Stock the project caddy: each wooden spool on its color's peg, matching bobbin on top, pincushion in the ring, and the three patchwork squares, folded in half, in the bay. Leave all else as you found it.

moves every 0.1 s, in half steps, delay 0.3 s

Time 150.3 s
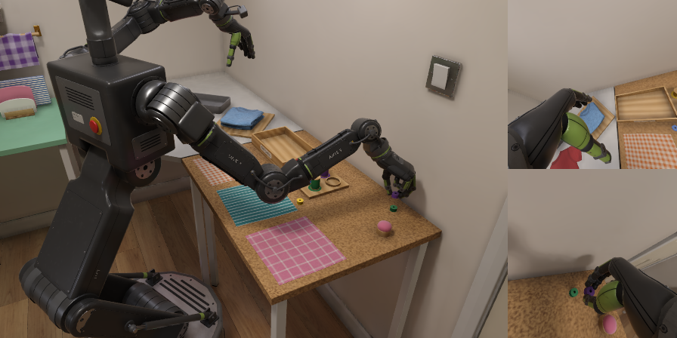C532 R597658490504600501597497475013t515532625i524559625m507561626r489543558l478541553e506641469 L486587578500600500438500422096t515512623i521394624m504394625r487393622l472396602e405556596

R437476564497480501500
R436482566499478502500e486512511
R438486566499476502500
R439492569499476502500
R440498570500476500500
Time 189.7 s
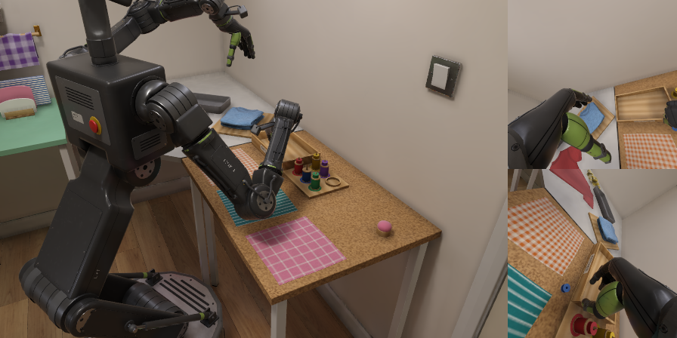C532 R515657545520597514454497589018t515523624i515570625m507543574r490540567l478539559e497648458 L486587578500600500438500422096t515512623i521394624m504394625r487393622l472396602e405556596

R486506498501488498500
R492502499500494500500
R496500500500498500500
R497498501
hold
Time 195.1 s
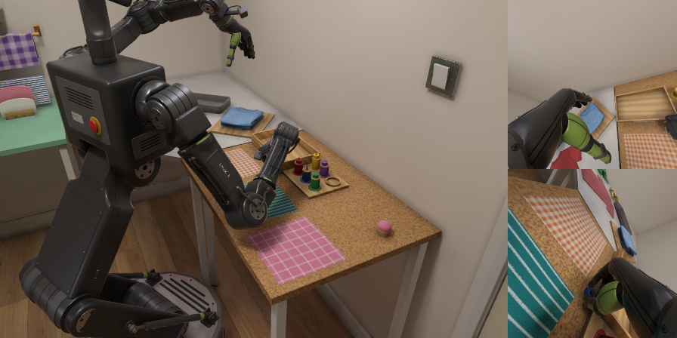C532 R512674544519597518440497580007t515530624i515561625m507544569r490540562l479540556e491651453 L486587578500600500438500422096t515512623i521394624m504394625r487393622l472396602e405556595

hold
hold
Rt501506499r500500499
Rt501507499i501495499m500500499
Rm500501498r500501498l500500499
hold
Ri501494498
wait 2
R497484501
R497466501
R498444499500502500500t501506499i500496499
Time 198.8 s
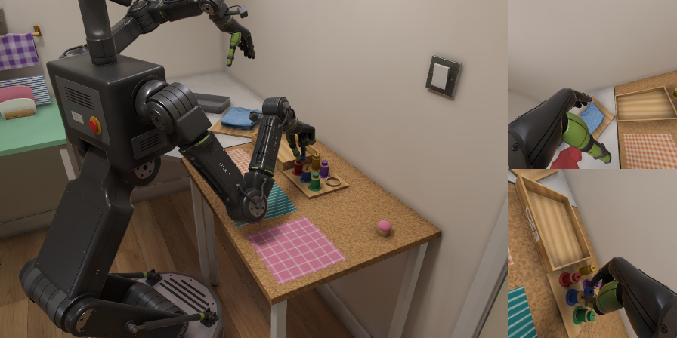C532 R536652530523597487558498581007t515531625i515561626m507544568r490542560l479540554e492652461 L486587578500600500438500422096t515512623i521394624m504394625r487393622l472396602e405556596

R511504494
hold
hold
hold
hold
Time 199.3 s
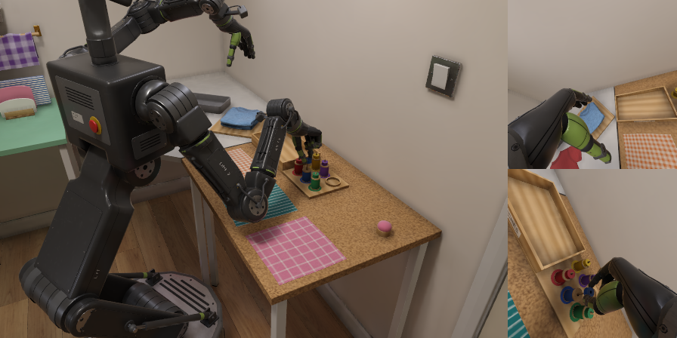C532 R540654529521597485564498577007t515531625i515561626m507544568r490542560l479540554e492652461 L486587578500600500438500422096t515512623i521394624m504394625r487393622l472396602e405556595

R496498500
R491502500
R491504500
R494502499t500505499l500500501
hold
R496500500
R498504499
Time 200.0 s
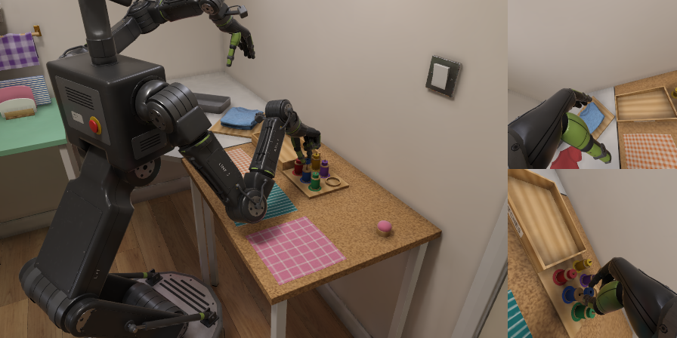C532 R539655529521597485564498577007t515531625i515561626m507544568r490542560l478540554e491652461 L486587578500600500438500422096t515512623i521394624m504394625r487393622l472396602e405556596

R498506499
R498506499
R497504501
R497504501
R496506500
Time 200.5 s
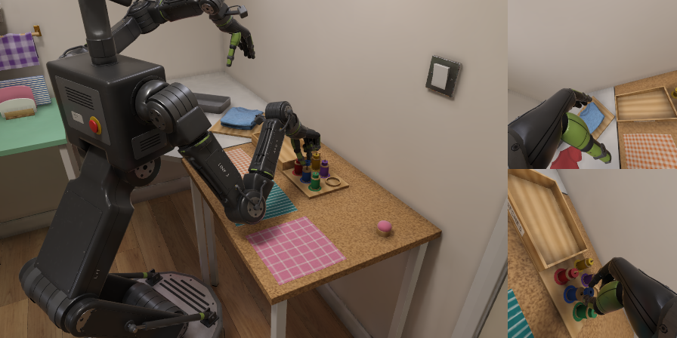C532 R539656529521597485564498577007t515530625i515561626m507544568r490542561l478540555e490653460 L486587578500600500438500422096t515512623i521394624m504394625r487393622l472396602e405556596

R496506498
R498504499
R498504499
R498506499
R498506499
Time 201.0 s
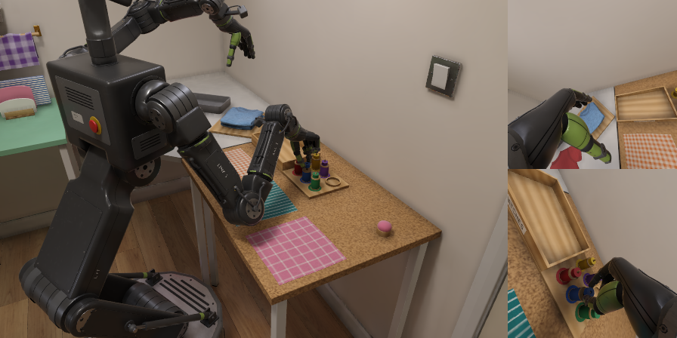C532 R539658529521597485564498577007t515531625i515561626m507544568r490542561l478540555e489653459 L486587578500600500438500422096t515512623i521394624m504394625r487393622l472396602e405556596

R497504501
R496504500
hold
hold
Rt500505499
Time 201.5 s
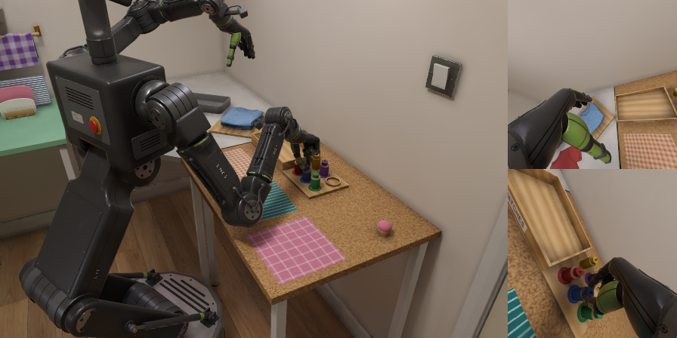C532 R539660529521597485564498577007t515531625i515561626m507544568r490542561l478540555e488654458 L486587578500600500438500422096t515512623i521394624m504394625r487393622l472396602e405556596

Rt500502499i500498499
Rt500499500i500501500
Rt500497500i500503500
Rt500495500i499504500
Rt500492500i499509500m500500502r500500502l500500501
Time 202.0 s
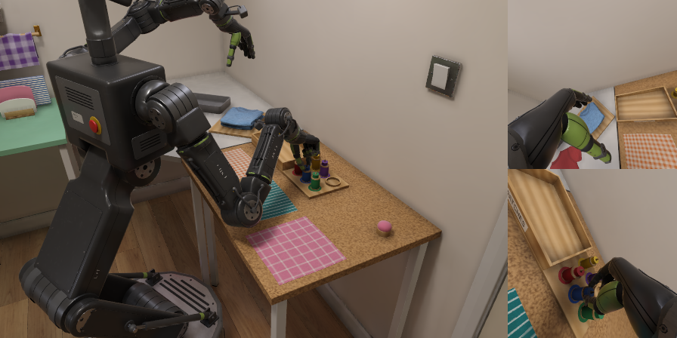C532 R539661529521597485564498577008t515530625i515562626m507544568r490542561l478540555e488654458 L486587578500600500438500422096t515512623i521394624m504394625r487393622l472396602e405556596

Rt501495500i500507500m500499503r500499503l500499503
Rm499500505r500498503l501498503
Rm499499503r500499503l501499503
Rm500500502
Rm500501502r500500502
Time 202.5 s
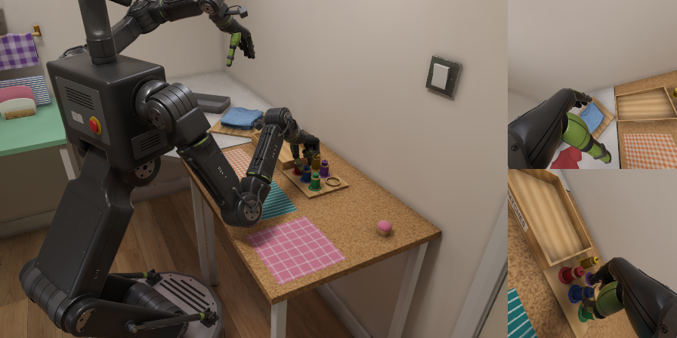C532 R539661529521597485564498577019t515523625i515570626m507543571r490541563l478539557e488654458 L486587578500600500438500422096t515512623i521394624m504394625r487393622l472396602e405556596

Rl500500501
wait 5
R498490499
R498480499
R498468499
R497460501
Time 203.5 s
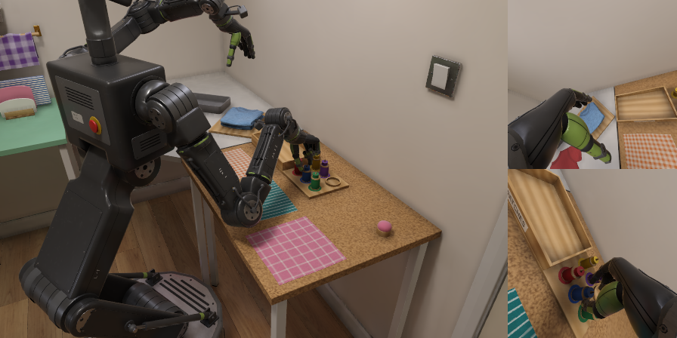C532 R539660529521597485564498577020t515523625i515571626m506544574r490540566l479539560e488653458 L486587578500600500438500422096t515512623i521394624m504394625r487393622l472396602e405556595

R497460501
R498468499
R498480499500502500500
hold
hold
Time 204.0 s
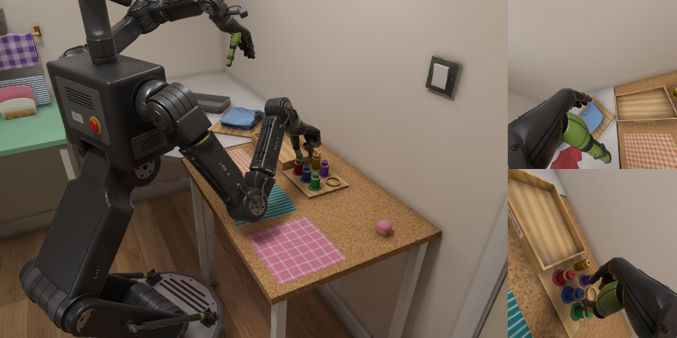C532 R539652529521597485564498577020t515523625i515571626m506544574r490540566l479539560e493651462 L486587578500600500438500422096t515512623i521394624m504394625r487393622l472396602e405556595

hold
Rt500499500i500502501m500500502
Rt499490502i501512502m499502516
Rt499477501i504523501m498519539
Rt500470499i507529498m499542547
Rt501475497i506522497m500553534
Ri505513497m502540514
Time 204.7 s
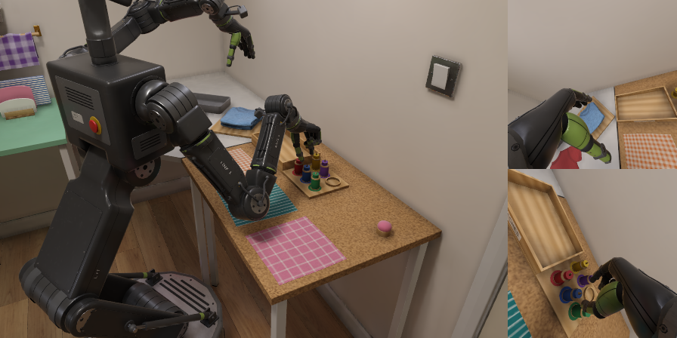C532 R539651529521597485564498577036t515513626i517583628m505546592r490540566l479539560e493651462 L486587578500600500438500422096t515512623i521394624m504394625r487393622l472396602e405556596

Rm502526501
Rt500498499
hold
hold
hold
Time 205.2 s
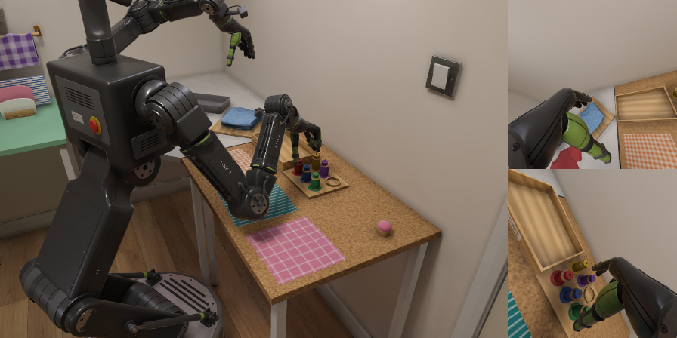C532 R539651529521597485564498577096t515489623i524604625m506604626r490540566l479539560e493651462 L486587578500600500438500422096t515512623i521394624m504394625r487393622l472396602e405556596

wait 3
R508496488t500510502i500494501m500494500
R516494474501502503500t500518501i500488500m500488500
R527494459505502504500t500517501i500490500m500488500e498500479
R536496448506504505500t500512500i500494498m500488500
R546496437506504507500t499507500i500492499m500488500
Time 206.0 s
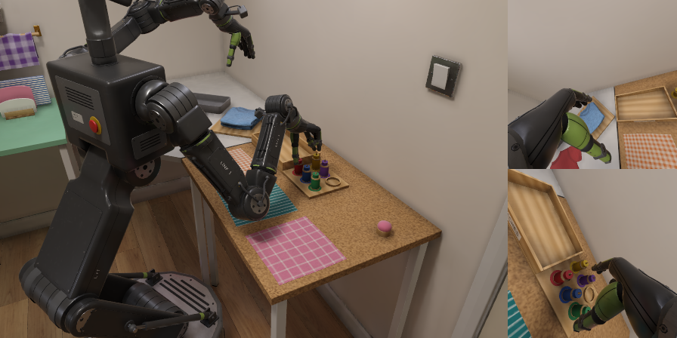C532 R541651527521597485564498576094t515493624i524600626m507603625r490540566l479539560e493651461 L486587578500600500438500422096t515512623i521394624m504394625r487393622l472396602e405556596

R551494429508504508500t499504500i500495500m500492500
R552492427508506508500t500509500i500497500m500499500r500500499l500500499
R553494425508506508500t500503500i500495500m500496500r499500500l501500500
R553496425508506508500t500502500i500498500m500498500l500500499
R552496427506506505500t500503500i500496500m500495500r500501498l500501498
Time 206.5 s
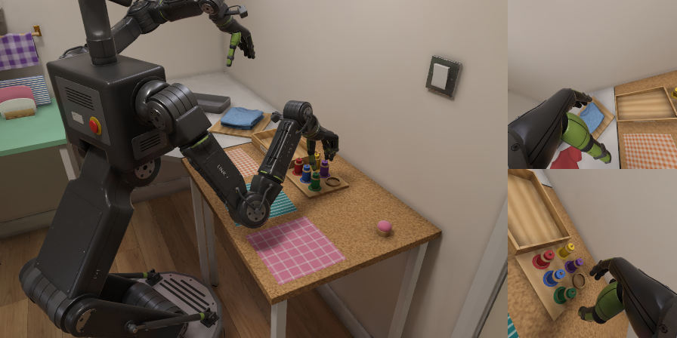C532 R553650511514599491567497574061t515510624i523587625m506585625r490540566l479539560e494649451 L486587578500600500438500422096t515512623i521394624m504394625r487393622l472396602e405556595

R552502427505504504500t500501500i500499500m500499500r500500501l500500501
R552508427505504504500t500505500i500497500m500498500r500500499l500500499
R554510428505506504500t500497500r500500501l500500501
R551514429503506503500t500497500i500499500
R551514429504504502500r500500501
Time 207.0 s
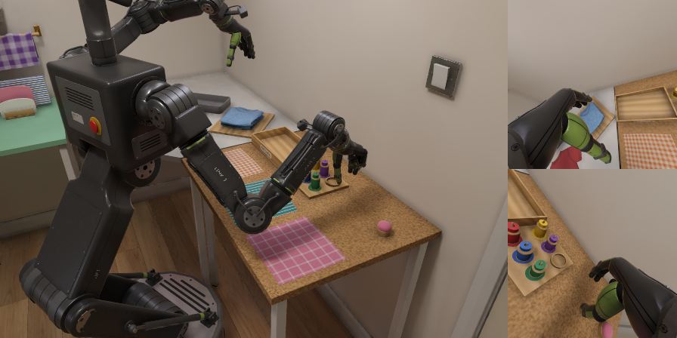C532 R568650492507600496571498571053t515515624i523583625m506582625r490540565l479539559e496645443 L486587578500600500438500422096t515512623i521394624m504394625r487393622l472396602e405556596

R551514431504504502500
R547510438504504502500e519480496
R539508447504504502500
R529506460
R519502471500502500500
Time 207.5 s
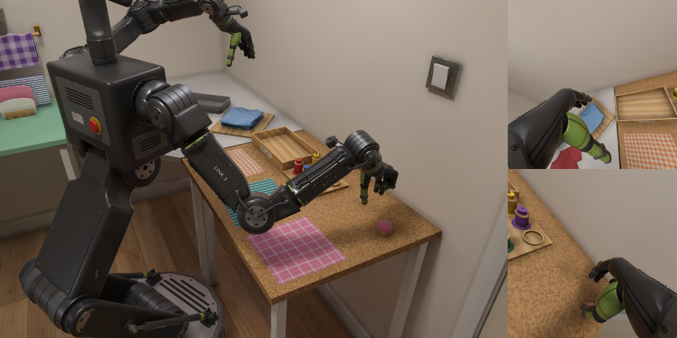C532 R582655473504600500574497567054t515512624i523581625m506581625r490540566l478539559e500640440 L486587578500600500438500422096t515512623i521394624m504394625r487393622l472396602e405556596

R509500484
hold
hold
hold
hold
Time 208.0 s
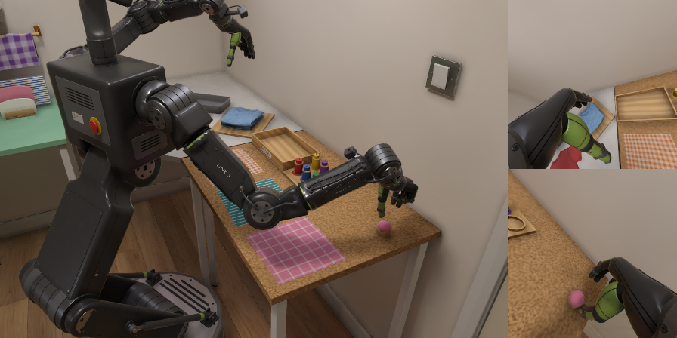C532 R589657464502600502575497566054t515512624i523581625m506581625r490540566l478539559e502637439 L486587578500600500438500422096t515512623i521394624m504394625r487393622l472396602e405556596

R496504498
R496510498
R495518498
R494524499500502500500
R494528499
R494528499502500501500
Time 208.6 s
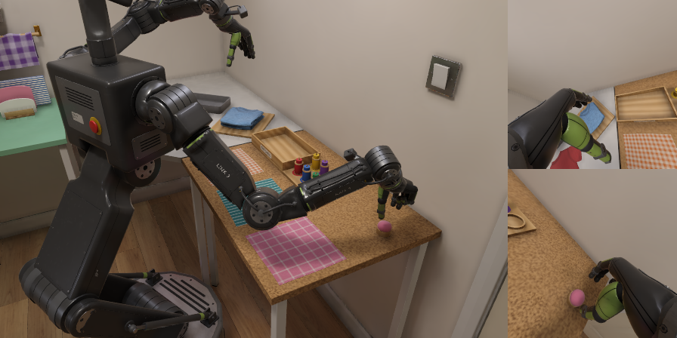C532 R589659464502600501575497566054t515512624i523581625m506581625r490540566l478539559e501638439 L486587578500600500438500422096t515512623i521394624m504394625r487393622l472396602e405556596

R495528498
R495528498
R496526498
R498524499
R497520501
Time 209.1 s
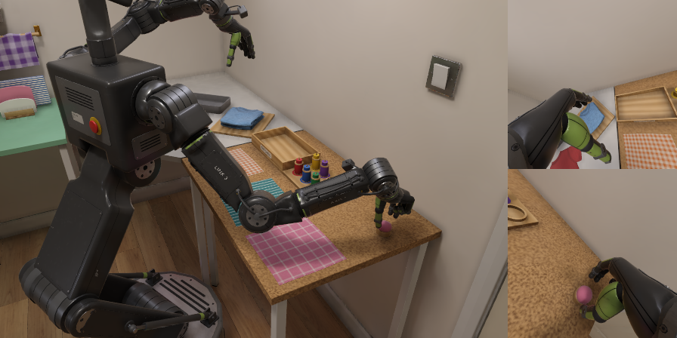C532 R588667464502600502576497565054t515512624i523581625m506581625r490540566l478539559e499641439 L486587578500600500438500422096t515512623i521394624m504394625r487393622l472396602e405556596

R497514501
R496506500
hold
R498496499
hold
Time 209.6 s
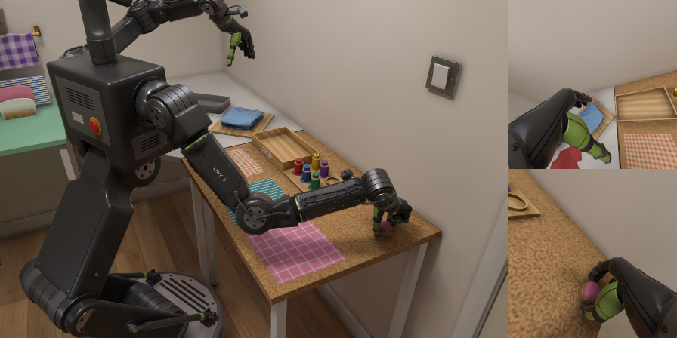C532 R588673464502600502576497565054t515512624i523581625m506581625r490540566l478539559e498642440 L486587578500600500438500422096t515512623i521394624m504394625r487393622l472396602e405556596

Rt500505500i500495500m500495500
hold
R500496500t500505500i500495500m500495500
Rt500504500i500495500m500495500
Rt500504500i500495500m500495500
Rt500504500i500495500m500495500
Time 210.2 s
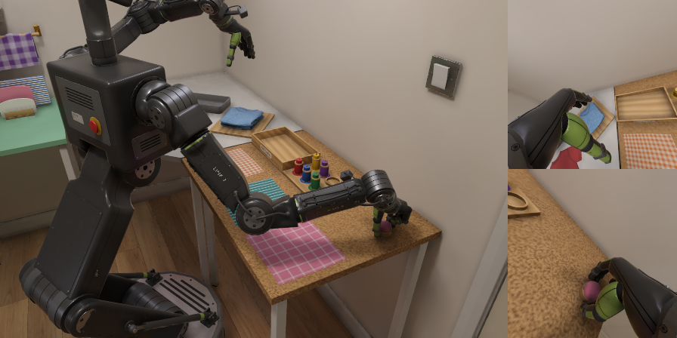C532 R588673464502600502576497565046t515516624i523577625m506577625r490540566l478539559e498642440 L486587578500600500438500422096t515512623i521394624m504394625r487393622l472396602e405556596

Rt500504500i500495500m500495500
Rt500504500i500495500m500495500
Rt500499500i500495500m500500499
Rt500504499i500499499m500499499
Rt501509498i500498499m500497499r500500498l501500498
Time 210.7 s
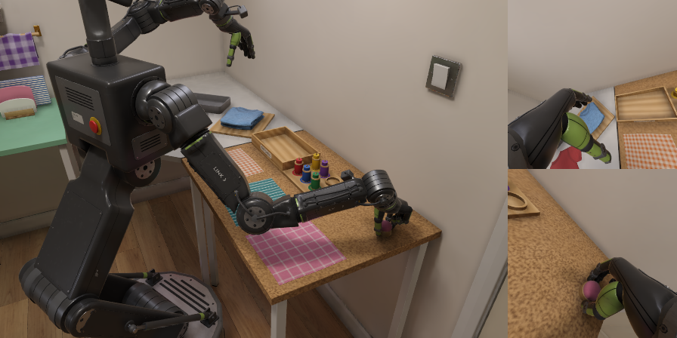C532 R588673464502600502576497565035t515520625i524571625m506571626r490540566l478539559e498642440 L486587578500600500438500422096t515512623i521394624m504394625r487393622l472396602e405556596

Rt501513498i499498499m500495499r500500497
Rt501511498i499496499l501500497
Ri499495499r500500497
Rr500500497l501500498
Rm500494498l500500498
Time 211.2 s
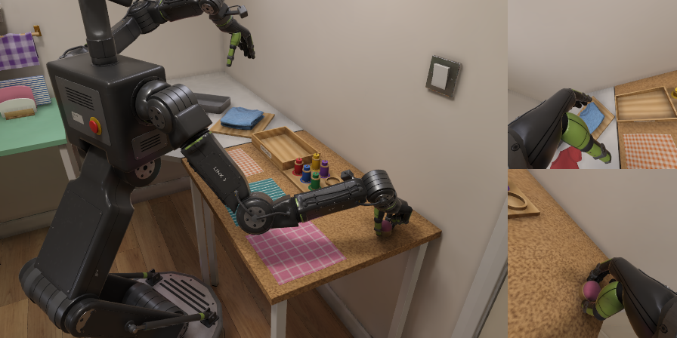C532 R588673464502600502576497565033t515522624i524570625m506570625r490540564l479539557e498642440 L486587578500600500438500422096t515512623i521394624m504394625r487393622l472396602e405556596

Rr500500497l500500498
R497494501
R497482501r500501497l500501498
R497468501498500499500
R493458506
R491456516r500501498l500501498
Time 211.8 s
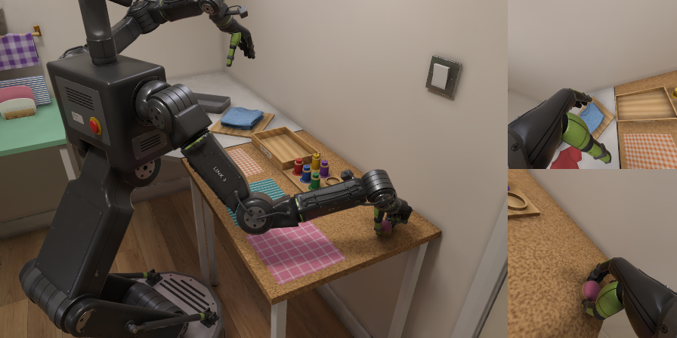C532 R588672464502600502576497565033t515522624i523570625m507570625r490540559l479540554e498642440 L486587578500600500438500422096t515512623i521394624m504394625r487393622l472396602e405556596

R483462534500498500500
R476470553500496500500
R470482568500494500500r499502499
R466490577500494500500
R462494580502494501500
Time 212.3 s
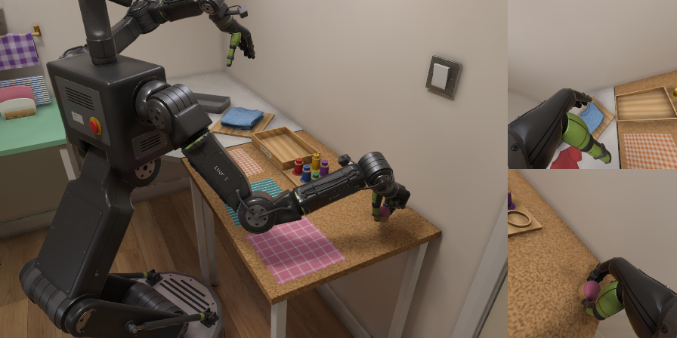C532 R585663471502600501575498567033t515522624i523570625m507570625r490542556l478541551e499641441 L486587578500600500438500422096t515512623i521394624m504394625r487393622l472396602e405556596

R463494578502494501500
R463494578500494500500e495516535
R464494580500494500500
R464492580500494500500
R465494579500494500500
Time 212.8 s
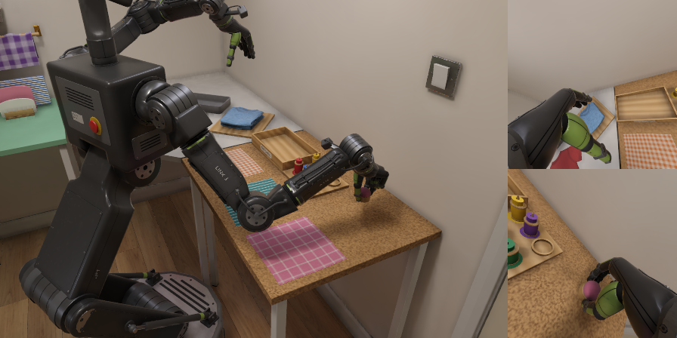C532 R576661492502600501571498571033t515522624i523570625m507570625r490543556l478541551e497646448 L486587578500600500438500422096t515512623i521394624m504394625r487393622l472396602e405556596

R464498576
R465502574500496500500
R468508567
R473510556
R478514540
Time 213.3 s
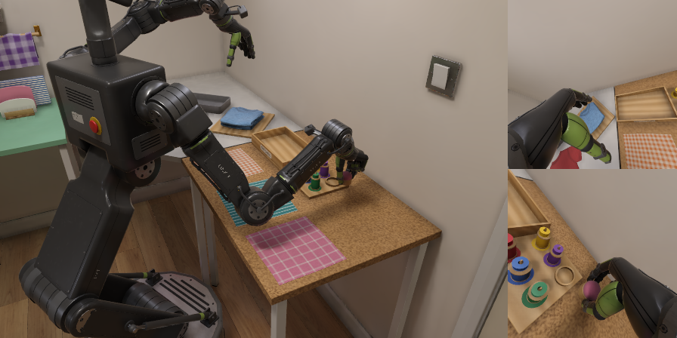C532 R567661514502600501567498574033t515522624i523570625m507570625r490543556l478541551e496649457 L486587578500600500438500422096t515512623i521394624m504394625r487393622l472396602e405556596

R485512524
R491508511
hold
Rt499509498
R498496499
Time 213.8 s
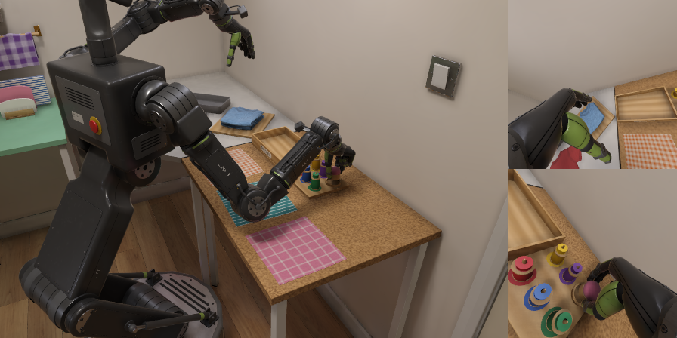C532 R562665524502600501567498574033t515522624i523570625m507570625r490543556l478541551e494651462 L486587578500600500438500422096t515512623i521394624m504394625r487393622l472396602e405556596

hold
hold
R496498498
R496504498
R496506498t501510499
